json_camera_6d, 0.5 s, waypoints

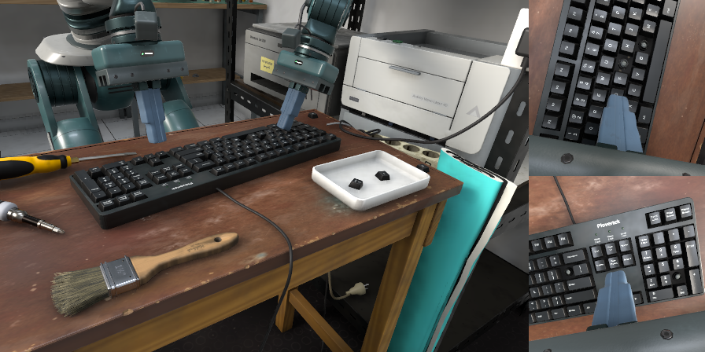R -153 -60 531, 12 95 27, -76 27 -59, 0. L 39 -99 694, -35 91 22, -65 -40 65, 0. Base. Camera 289, 7 -87 -49
{"right": {"position": [-0.153, -0.060, 0.531], "rotation": [0.632, 0.135, -0.763, -0.765, 0.267, -0.586], "gripper": 0.000}, "left": {"position": [0.039, -0.099, 0.694], "rotation": [-0.678, -0.088, -0.730, -0.646, -0.403, 0.648], "gripper": 0.000}, "base": [0.000, 0.000, 0.000]}

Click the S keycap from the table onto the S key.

{"right": {"position": [-0.153, -0.060, 0.531], "rotation": [0.632, 0.135, -0.763, -0.765, 0.267, -0.586], "gripper": 0.000}, "left": {"position": [0.038, -0.077, 0.706], "rotation": [-0.678, -0.086, -0.730, -0.646, -0.403, 0.648], "gripper": 0.000}, "base": [0.000, 0.000, 0.000]}
